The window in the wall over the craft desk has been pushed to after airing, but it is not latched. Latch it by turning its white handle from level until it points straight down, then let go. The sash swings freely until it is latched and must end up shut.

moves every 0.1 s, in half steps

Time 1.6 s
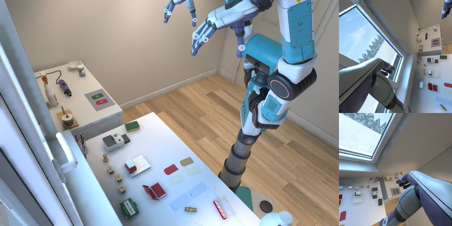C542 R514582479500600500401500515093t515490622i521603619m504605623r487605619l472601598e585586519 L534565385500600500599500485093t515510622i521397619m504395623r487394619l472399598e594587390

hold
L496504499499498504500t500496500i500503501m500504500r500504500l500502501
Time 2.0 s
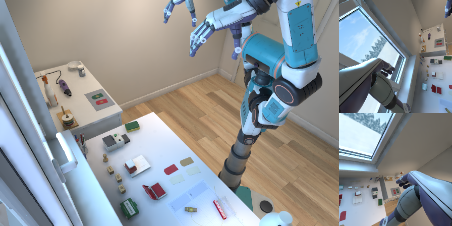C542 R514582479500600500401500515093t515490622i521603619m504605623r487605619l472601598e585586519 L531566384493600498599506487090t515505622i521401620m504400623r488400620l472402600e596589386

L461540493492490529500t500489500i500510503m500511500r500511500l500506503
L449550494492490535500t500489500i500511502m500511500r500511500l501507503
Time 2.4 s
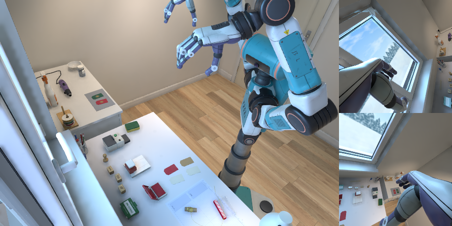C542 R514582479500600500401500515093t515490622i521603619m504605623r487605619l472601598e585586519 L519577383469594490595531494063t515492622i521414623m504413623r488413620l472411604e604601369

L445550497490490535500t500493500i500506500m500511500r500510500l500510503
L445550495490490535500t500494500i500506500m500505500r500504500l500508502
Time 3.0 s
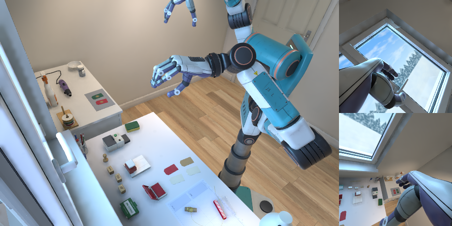C542 R514582479500600500401500515093t515490622i521603619m504605623r487605619l472601598e585586519 L498593380436573475575566500040t516481622i521426623m504425623r488422620l472420607e603621354

L440546491490488535500t500499500m500499500
L440548489490488535500
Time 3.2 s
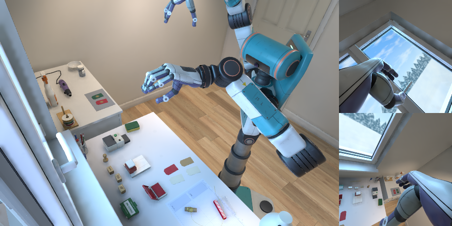C542 R514582479500600500401500515093t515490622i521603619m504605623r487605619l472601598e585586519 L491598379428563470565576501045t515483622i521423623m504423623r488422620l472420607e601627352

L440548487490490535500
L438544486493490537500
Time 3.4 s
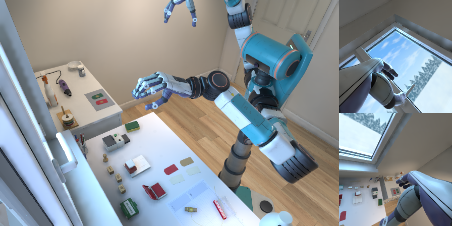C542 R514582479500600500401500515093t515490622i521603619m504605623r487605619l472601598e585586519 L484603377421551465554584500045t515483622i521422623m504422623r488422620l472420607e598632350

L437544484493488537500
L437542482490488535500
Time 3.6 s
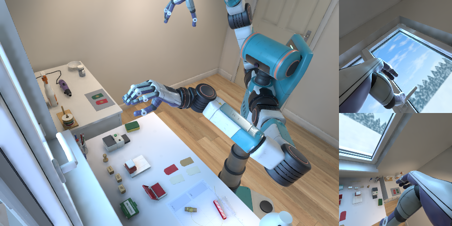C542 R514582479500600500401500515093t515490622i521603619m504605623r487605619l472601598e585586519 L477608376417539460542591500045t515483622i521422623m504422623r488422620l472420607e594636350

L437540480490488535500
L437538478490488535500
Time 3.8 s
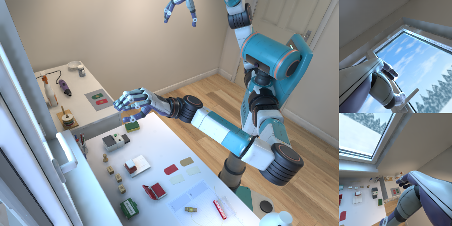C542 R514582479500600500401500515093t515490622i521603619m504605623r487605619l472601598e585586519 L469612373415526455530595499045t515483622i521422623m504422623r488422620l472420607e589637351

L435536476490488535500
L432532474491490537500
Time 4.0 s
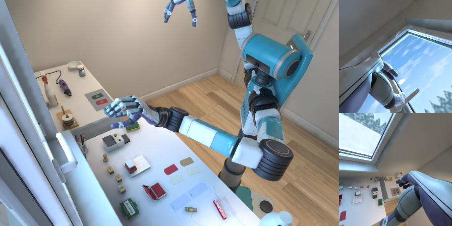C542 R514582479500600500401500515093t515490622i521603619m504605623r487605619l472601598e585586519 L464615371414517452521598497045t515483622i521422623m504422623r488422620l472420607e583635353

L434528472491490537500
L438522471490488535500
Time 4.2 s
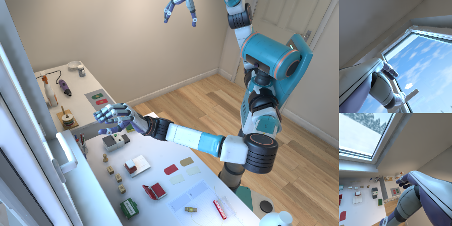C542 R514582479500600500401500515093t515490622i521603619m504605623r487605619l472601598e585586519 L454618366415499447503600493045t515483622i521422623m504422623r488422620l472420607e574633358

L446514470490488535500
L459510477492492531500
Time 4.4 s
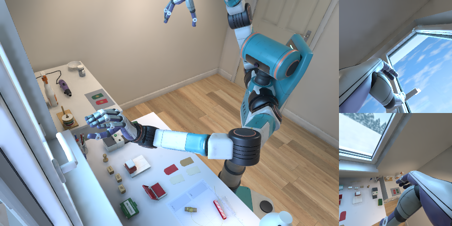C542 R514582479500600500401500515093t515490622i521603619m504605623r487605619l472601598e585586519 L449619363418486444490599489045t515483622i521422623m504422623r488422620l472420607e565634364

L474506487493494523500
L489502493496496513500
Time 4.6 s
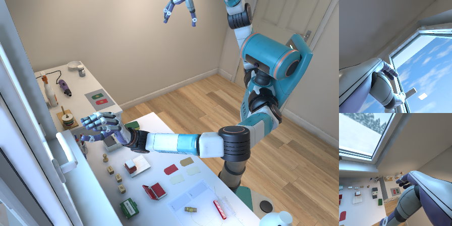C542 R514582479500600500401500515093t515490622i521603619m504605623r487605619l472601598e585586519 L446620362421479443483598487045t515483622i521422623m504422623r488422620l472420607e559635368

L500498498499498506500
hold
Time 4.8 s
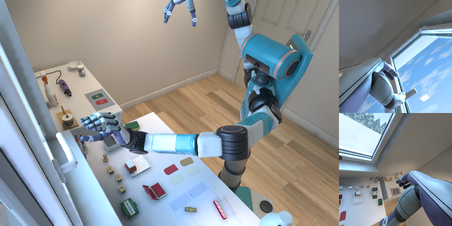C542 R514582479500600500401500515093t515490622i521603619m504605623r487605619l472601598e585586519 L446619362421477443481597486045t515483622i521422623m504422623r488422620l472420607e557636369

hold
L498500498r500501500
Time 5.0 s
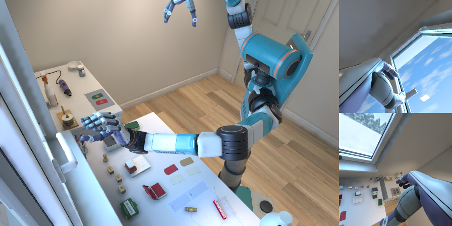C542 R514582479500600500401500515093t515490622i521603619m504605623r487605619l472601598e585586519 L446619362421477443482597486045t515483622i521422623m504422623r488422620l472420607e557636369

L489502493t500496500i500504500m500504500r500504500l500504501
L480502486498500502500t500495500i500505500m500505500r500506500l500505501
